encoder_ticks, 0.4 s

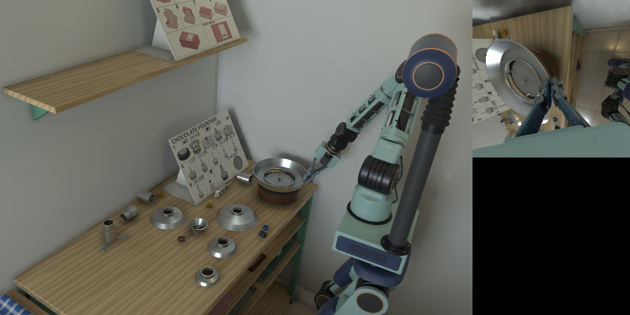R joints 97 38 43 132 -5 9 23, 336 -286 898, 44 5 -90, -88 -16 -44, 3. Torso joints 399. Base. Camera -75 1296 1897, 37 -78 -50, -88 -46 6
3151,2486,2541,3546,1988,2146,2306,3,399,0,0,2048

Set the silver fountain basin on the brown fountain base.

3156,2494,2542,3551,1986,2133,2300,0,399,0,0,2048
